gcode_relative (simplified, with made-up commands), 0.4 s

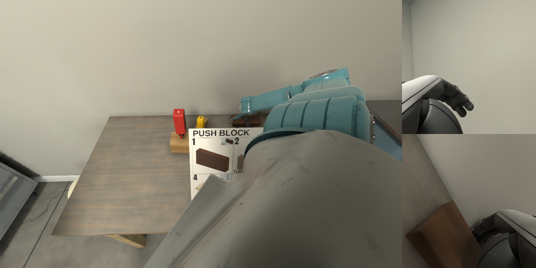R 243 -718 16, -28 -22 -93, 61 -79 1, 71, tips 15 4 125, 20 91 125, 4 88 125. L 540 187 381, 41 -71 -57, -81 0 -58, 60, tips 15 -10 124, 21 -84 126, 4 -84 125. Base. Head -55 49. Camera 91 -63 627, 37 -54 -76, -82 -57 0

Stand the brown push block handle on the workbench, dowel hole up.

T1 G91 G1 X0.0 Y0.0 Z0.0 A0.0 B0.0 C0.0 S70.4
T1 M100 (thumb) 0.0 -2.5 0.0
T1 M100 (index) 0.6 3.7 -0.3
T1 M100 (middle) 0.0 1.6 0.1
T2 G91 G1 X0.0 Y0.0 Z0.0 A0.0 B0.0 C0.0 S59.6
